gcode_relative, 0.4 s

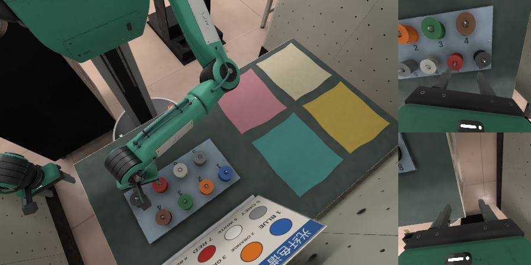R 366 -386 912, 1 1 -100, 1 -100 -1, 68. L 523 -139 923, 1 -1 -100, -29 -96 0, 62. Base. Camera 739 -59 1610, -36 22 -91, 56 83 -2

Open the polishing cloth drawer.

T2 G91 G1 X-6.1 Y55.6 Z4.4 A0.2 B0.0 C-15.9 S62.0
